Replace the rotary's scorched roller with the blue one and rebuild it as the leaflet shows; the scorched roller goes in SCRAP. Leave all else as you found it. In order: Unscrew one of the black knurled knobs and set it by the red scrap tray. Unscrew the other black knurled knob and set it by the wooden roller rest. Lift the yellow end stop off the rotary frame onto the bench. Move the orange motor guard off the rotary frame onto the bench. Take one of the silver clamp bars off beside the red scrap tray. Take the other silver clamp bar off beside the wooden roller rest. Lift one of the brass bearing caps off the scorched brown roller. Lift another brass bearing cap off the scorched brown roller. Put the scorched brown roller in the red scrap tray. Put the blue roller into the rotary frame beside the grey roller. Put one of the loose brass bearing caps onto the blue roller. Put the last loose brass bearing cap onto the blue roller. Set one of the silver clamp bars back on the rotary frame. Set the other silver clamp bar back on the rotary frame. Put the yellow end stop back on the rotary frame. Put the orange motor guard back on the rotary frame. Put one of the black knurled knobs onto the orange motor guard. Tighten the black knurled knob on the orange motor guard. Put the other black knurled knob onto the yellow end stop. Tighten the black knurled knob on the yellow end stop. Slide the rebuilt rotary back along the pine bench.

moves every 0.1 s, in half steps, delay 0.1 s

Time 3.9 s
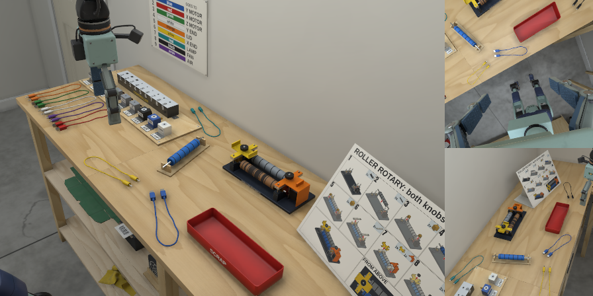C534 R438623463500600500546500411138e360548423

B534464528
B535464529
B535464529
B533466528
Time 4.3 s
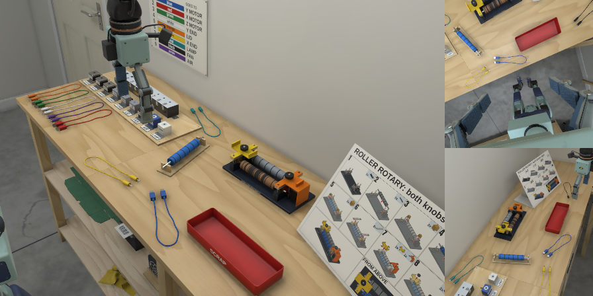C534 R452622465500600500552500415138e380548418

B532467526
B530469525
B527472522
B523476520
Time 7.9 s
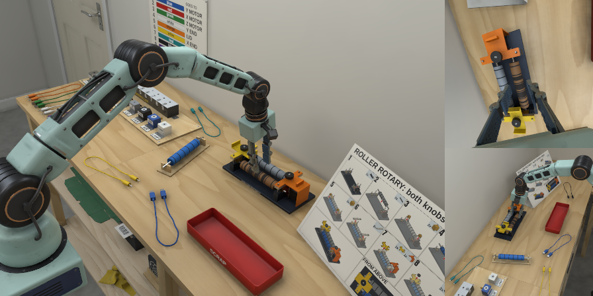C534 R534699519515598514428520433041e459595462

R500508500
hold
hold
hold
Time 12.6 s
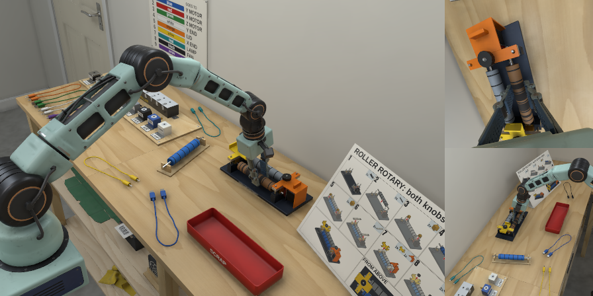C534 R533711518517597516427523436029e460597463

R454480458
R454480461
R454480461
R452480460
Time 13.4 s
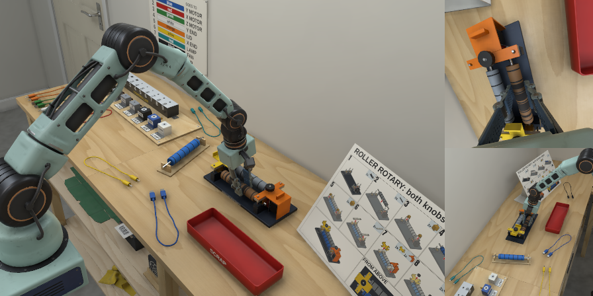C534 R519711505516597515427522435029e454584457

R464480471
R471482475
R480486484
R488492489
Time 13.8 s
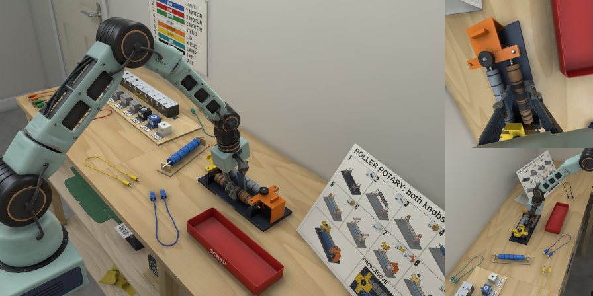C534 R515711502516597515427522436029e452580455

R492496494
R493500495
R493502495
hold
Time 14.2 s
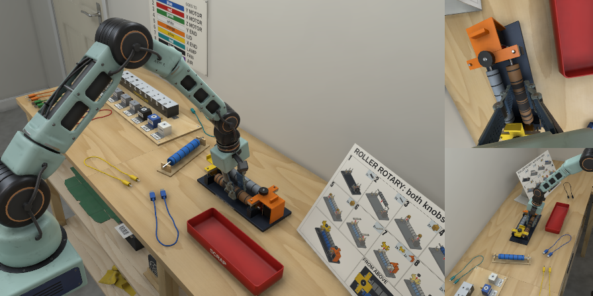C534 R515711502516598515427522436028e452581456

hold
R497502498
R500502500499498502511
hold
hold
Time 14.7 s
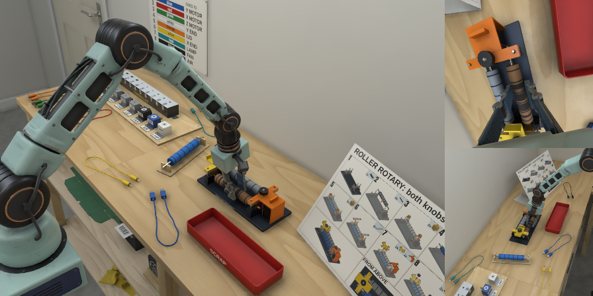C534 R515712501515598515427521435035e453581456

R500498500
hold
hold
hold
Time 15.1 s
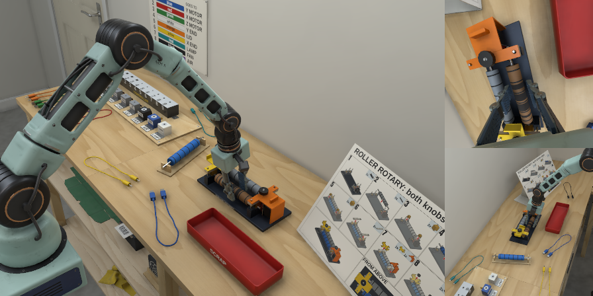C534 R515711501515598515427521435040e453581456

R500486500
R500470500
R500458500
R501452498499506502504
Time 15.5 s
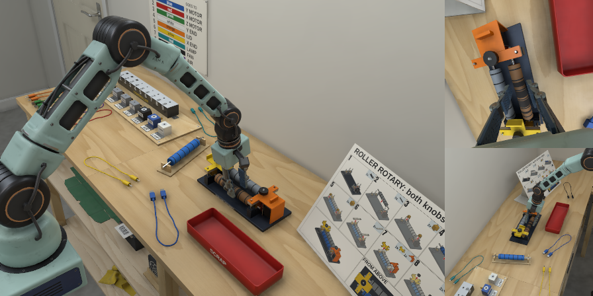C534 R515708501515598515427521435040e452580455

R509448494497536505500
R520450489494568508500
R530456484495582511500
R541462480495588511500
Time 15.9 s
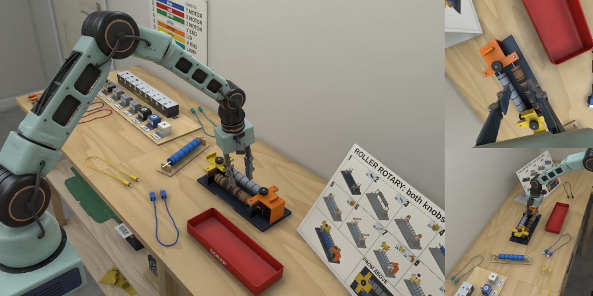C534 R518696500514599507408516463044e446577457

R546468476496590512500
R547472474501590513500
R548476473504588512500
R547484474505582511500
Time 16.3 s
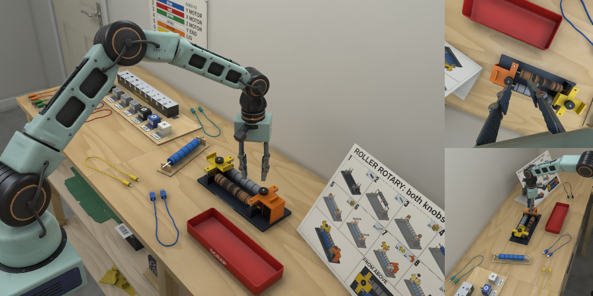C534 R526690495507600499403507521044e449584462

R533504484504562508500
R518522491504542505500
R508524496502520501500
R501518498
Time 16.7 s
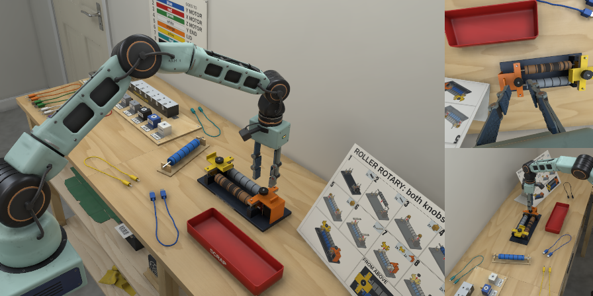C534 R534690491500600500424500564044e456592462

hold
hold
R500500500500500500500
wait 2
R500502500500506500500
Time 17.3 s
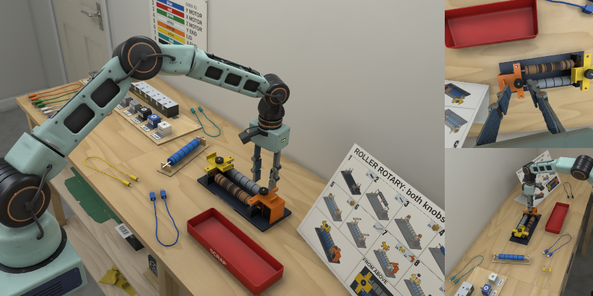C534 R534693491500600500425500566044e457593462

R500506500500514500500
R500508500500522500500
R500510500500526500500
R500514500500528500500
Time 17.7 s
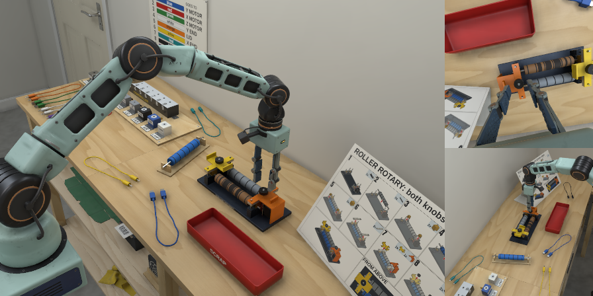C534 R534694491500600500432500573044e457593463

R502516501500526500500
R502520501500518500500
R500524500500512500500
R498522499
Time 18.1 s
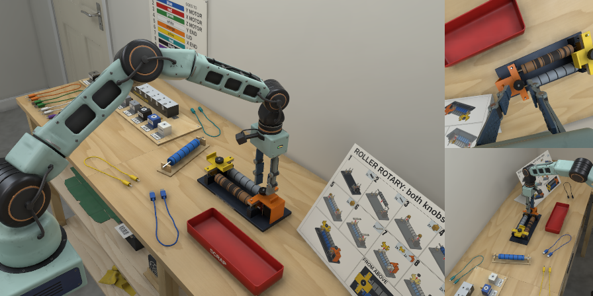C534 R534696491500600500445500584044e457596464

R500516500
R500508500
hold
R500500500
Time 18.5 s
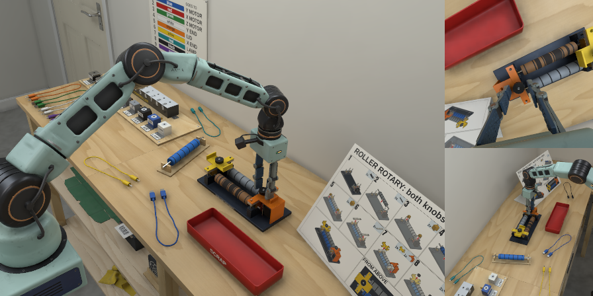C534 R534701491499600500448500586044e457598465

hold
R500500500500500500460
R500500500500500500460
R500500500500500500460
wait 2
R500500500500500500460
